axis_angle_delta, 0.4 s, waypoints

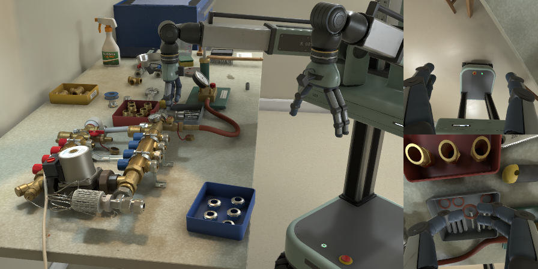R 606 -441 812, -1 0 -100, -74 -67 0, 20, tips 0 -20 130, 12 17 130, -12 17 130. L 546 116 929, 0 0 -100, 0 -100 0, 126, tips 0 75 145, 12 -74 147, -12 -74 147. Camera 1353 737 1361, -54 -73 -43, -80 60 -1

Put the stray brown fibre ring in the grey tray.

right position: -0.2 0.2 -1.8; rotation: 0.31 -0.63 0.71 0.2; gripper: 0.6; thumb: 0.0 0.3 -0.3; index: 0.0 -0.2 0.0; middle: 0.0 -0.3 -0.1
left position: 0.0 0.0 0.0
